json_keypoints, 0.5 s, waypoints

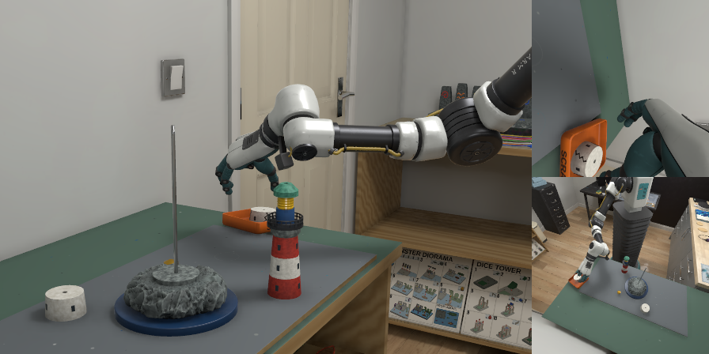R 419 -632 953, -27 -53 -80, 91 -40 -4, 76, tips 15 1 125, 23 92 125, 7 92 125, -10 40 66, -21 39 59. Base. Camera 764 618 1268, -28 -93 -22, -96 29 1
{"arm": {"points": [451.5, -567.8, 1048.8, 374.9, -612.4, 954.8, 462.8, -651.0, 950.6], "thumb": [15.2, 1.0, 124.7], "index": [23.3, 92.1, 125.4], "middle": [6.6, 92.1, 125.1], "ring": [-9.7, 40.3, 66.0], "little": [-21.1, 39.4, 59.1]}, "base": [0.0, 0.0, 0.000]}

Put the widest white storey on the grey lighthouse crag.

{"arm": {"points": [521.6, -532.7, 1073.4, 468.2, -519.8, 956.3, 560.3, -548.1, 951.0], "thumb": [14.3, 0.7, 124.5], "index": [23.3, 92.3, 125.3], "middle": [6.6, 93.0, 125.8], "ring": [-9.8, 40.1, 65.6], "little": [-21.1, 39.8, 59.2]}}
